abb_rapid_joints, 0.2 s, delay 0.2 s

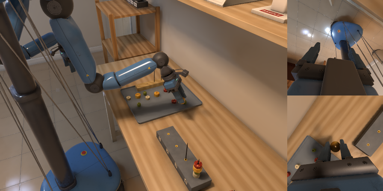R joints 29 6 105 -14 -85 -152, 477 -495 151, 27 -42 -87, -85 -52 -1, 31. L joints 4 -43 144 0 -102 -4, 180 222 132, 0 0 -100, 0 -100 0, 94. Torso joints 816. Base. Camera -166 -1077 816, 46 65 -60, 80 -60 -4
T_ROB_R: MoveAbsJ [28.7,6.1,105.3,-14.1,-84.8,-152.1], vmax, fine, tool0;
T_ROB_R: g_MoveTo 31.2;
T_ROB_L: MoveAbsJ [3.7,-42.6,144.1,0.0,-101.5,-3.7], vmax, fine, tool0;
T_ROB_L: g_MoveTo 94.0;
Set_torso [815.9];
Set_base [0.0,0.0,0.0];

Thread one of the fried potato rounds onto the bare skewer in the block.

T_ROB_R: MoveAbsJ [40.9,1.7,115.2,-16.5,-91.5,-149.2], vmax, fine, tool0;
T_ROB_R: g_MoveTo 29.9;
T_ROB_L: MoveAbsJ [3.6,-42.6,144.1,0.0,-101.6,-3.6], vmax, fine, tool0;
